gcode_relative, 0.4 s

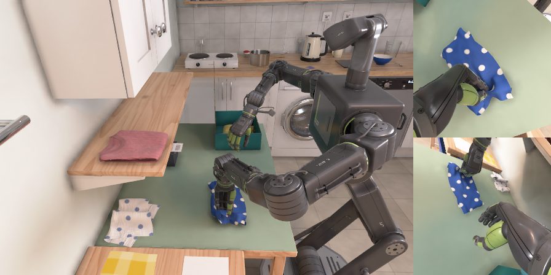R 368 -175 948, 1 0 -100, 68 73 0, 36, tips 15 22 124, 21 72 126, 4 72 125, -12 72 121, -27 74 109. L 429 134 856, -1 46 -89, 0 89 46, 0, tips 13 -42 124, 22 -52 126, 1 -51 126, -12 -47 121, -27 -49 109. Base. Camera 463 883 1625, 5 -86 -51, -100 -4 -3

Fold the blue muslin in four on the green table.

T1 G91 G1 X7.1 Y13.0 Z-10.1 A0.0 B0.1 C-13.3 S35.2
T2 G91 G1 X0.4 Y2.1 Z-4.0 A-9.8 B0.1 C-0.1 S0.0
